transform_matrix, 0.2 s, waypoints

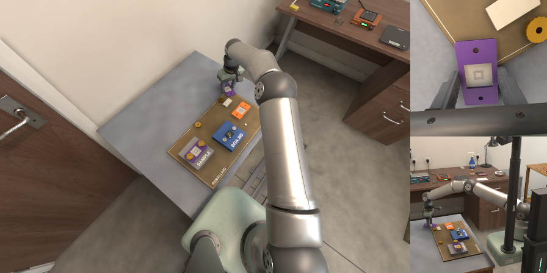R 543 495 23, 0 0 -100, -89 45 0, 49. Base. Camera -19 189 722, 35 28 -90, 63 -78 0
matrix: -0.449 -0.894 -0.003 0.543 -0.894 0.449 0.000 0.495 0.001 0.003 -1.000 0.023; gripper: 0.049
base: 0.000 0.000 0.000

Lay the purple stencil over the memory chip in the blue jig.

matrix: -0.376 -0.927 -0.003 0.535 -0.927 0.376 0.000 0.488 0.001 0.003 -1.000 0.040; gripper: 0.044
